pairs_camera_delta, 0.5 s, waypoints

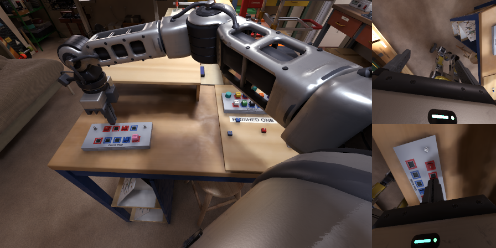R -236 -17 509, 0 66 75, -4 -75 66, 2. L -422 130 52, 0 66 75, 62 -59 52, 110. Base. Head -34 49. Camera 440, 0 -66 -75

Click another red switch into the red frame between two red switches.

R: position x=+2 y=+17 z=+16 rotation rx=+0.1 ry=-0.7 rz=-0.7 grip=-2 | L: position x=+0 y=+0 z=+0 rotation rx=+0.1 ry=+0.3 rz=+0.0 | base forward=+0 left=+0 turn_left=+0.0
